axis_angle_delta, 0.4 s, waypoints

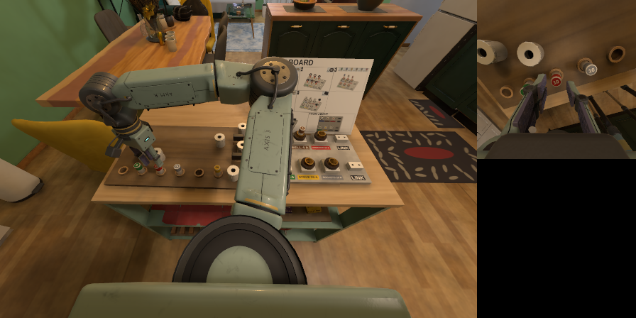R 550 296 94, 0 0 -100, -37 -93 0, 36. Base. Head 1 53. Camera 230 1 537, 60 1 -80, 1 -100 0

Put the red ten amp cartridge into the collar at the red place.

position: 0.0 0.1 -3.6
base: 0.0 0.0 0.0
